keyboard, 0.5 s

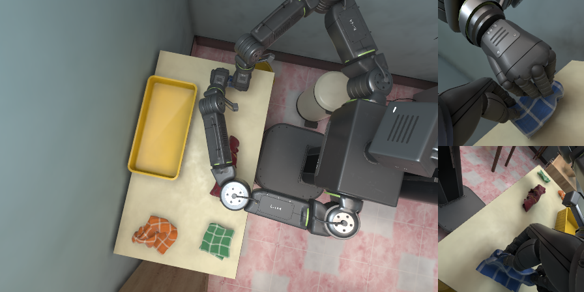R 96 915 318, 7 95 31, -20 32 -93, 0, tips 10 30 105, 18 40 105, 1 42 106, -11 40 103, -23 40 92. L 19 915 335, 7 95 32, -20 32 -93, 0, tips 12 -30 106, 18 -42 105, 4 -41 106, -10 -38 102, -23 -40 92. Base. Camera 995, 0 100 8, 100 0 0

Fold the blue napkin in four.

R> a7 f20 s26 i4 l1 L> a8 f20 s26 i4 l1
